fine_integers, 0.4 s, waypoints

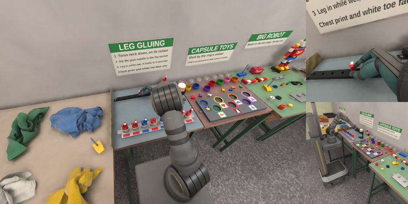R 597 73 826, 20 82 -54, 96 -26 -5, 4, tips 12 26 105, 13 49 106, 5 37 57. Base. Head -15 48. Camera 16 138 1377, 65 -17 -74, -26 -97 0
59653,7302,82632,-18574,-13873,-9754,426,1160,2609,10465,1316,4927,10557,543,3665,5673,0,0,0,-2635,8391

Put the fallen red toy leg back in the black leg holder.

59644,7300,82622,-18610,-13841,-9630,300,1157,2610,10464,1314,4937,10559,539,3667,5621,52,75,0,-2539,8294
